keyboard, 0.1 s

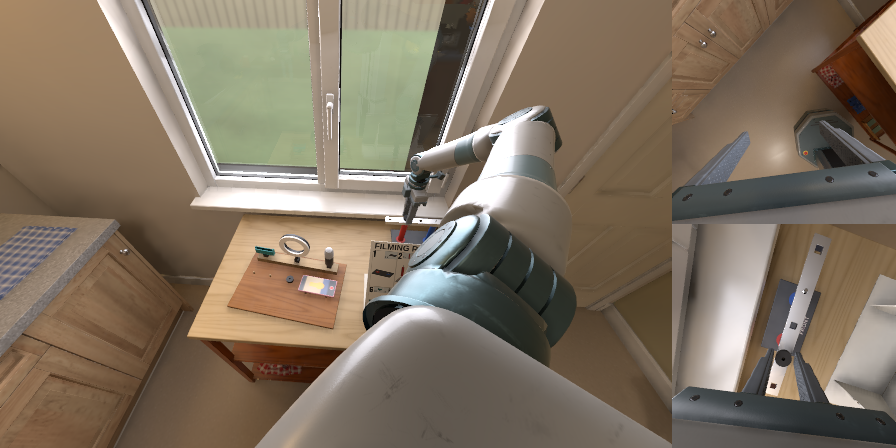R 296 718 712, 0 100 -1, 9 -1 -100, 37. L -528 615 -82, 0 100 0, 63 0 78, 128. Base. Head -51 47. Camera 1673, 0 73 68, 100 0 0

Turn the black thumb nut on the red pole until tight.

R> q12
